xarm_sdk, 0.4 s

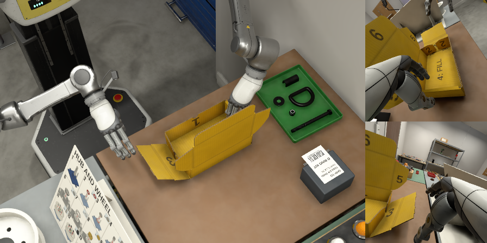R 559 -31 151, 40 21 -89, 89 -33 33, 104, tips 9 -10 133, 25 112 135, 7 112 136, -11 113 132. L 656 331 108, 0 0 -100, -35 94 0, 54, tips 13 -19 134, 25 -83 135, 6 -94 139, -11 -84 131. Base. Camera 1428 -325 1646, -46 27 -85, 57 82 -5
right.set_servo_cartesian([559.0, -30.8, 150.7, 160.0, -18.4, 76.3])
right.set_gripper_position(850)
right.move_thumb(8.7, -10.4, 132.9)
right.move_index(24.8, 112.5, 134.6)
right.move_middle(6.6, 112.4, 135.5)
right.move_ring(-11.1, 113.2, 131.7)
left.set_servo_cartesian([655.8, 331.2, 107.8, -180.0, 0.1, -159.4])
left.set_gripper_position(440)
left.move_thumb(13.3, -18.6, 134.0)
left.move_index(25.3, -82.9, 135.4)
left.move_middle(5.7, -94.0, 138.9)
left.move_ring(-11.1, -83.9, 131.1)
base.move(0.0, 0.0, 0.0)

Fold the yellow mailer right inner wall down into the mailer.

right.set_servo_cartesian([558.3, -32.7, 123.8, 159.8, -18.6, 76.4])
right.move_thumb(8.4, -9.6, 133.7)
right.move_index(24.7, 111.9, 135.4)
right.move_middle(6.5, 112.0, 135.5)
right.move_ring(-11.1, 113.3, 131.7)
left.set_servo_cartesian([649.2, 258.9, 106.5, -180.2, 0.1, -143.7])
left.set_gripper_position(408)
left.move_thumb(13.6, -18.2, 134.1)
left.move_index(25.3, -83.1, 135.4)
left.move_middle(6.7, -84.0, 135.9)
left.move_ring(-11.1, -84.2, 131.2)
base.move(-0.2, -0.1, 0.0)
